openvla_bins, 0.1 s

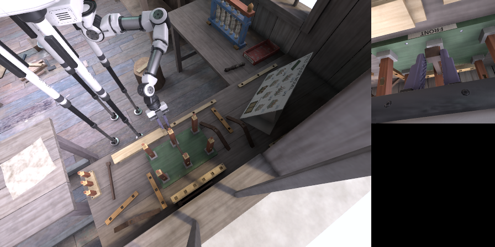R -116 9 942, 34 76 55, 85 -50 18, 24. Base. Camera 956, -6 -43 -90

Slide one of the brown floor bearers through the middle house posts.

128 128 128 128 128 128 0 128 128 128
